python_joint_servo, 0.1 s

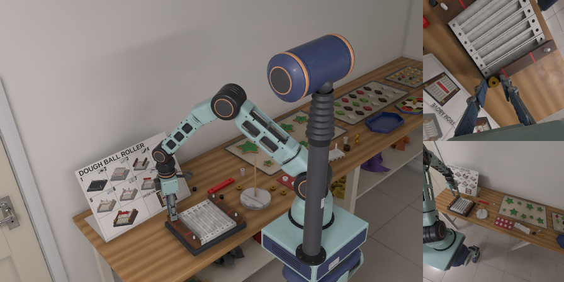R joints -28 44 -1 94 1 42 -42, 507 244 85, 1 0 -100, -93 36 0, 37. Torso joints 448. Base. Camera -659 923 1210, 68 -52 -52, -64 -77 -6
arm.servo_j([-0.482, 0.761, -0.013, 1.642, 0.011, 0.733, -0.740])
arm.gripper.move(0.037)
torso.move(0.448)
base.move(0.000, 0.000, 0.000)

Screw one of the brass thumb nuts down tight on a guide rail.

arm.servo_j([-0.414, 0.761, 0.082, 1.646, -0.087, 0.730, -1.161])
